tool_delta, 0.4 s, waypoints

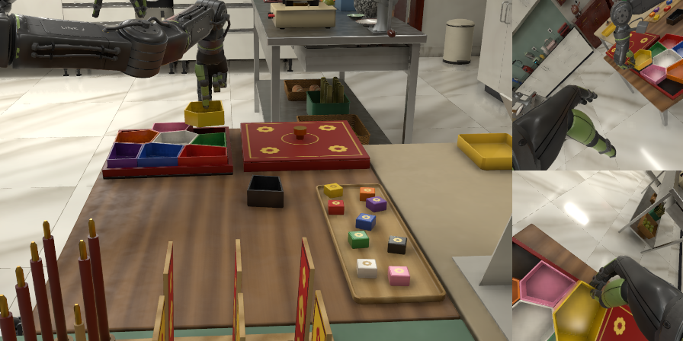R -125 412 1480, 2 96 -29, -9 30 95, 0, tips 15 38 124, 24 52 125, 6 53 125, -10 42 56, -22 41 51. L -357 221 1666, 0 100 0, -100 0 4, 96, tips 15 12 123, 21 -106 124, 4 -106 125, -13 -107 122, -28 -104 102. Base. Camera 495, 0 37 93, 100 1 0

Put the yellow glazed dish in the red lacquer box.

R494503503501499502500t502517493i498492497m499493496r500500500l500500500 L501500499
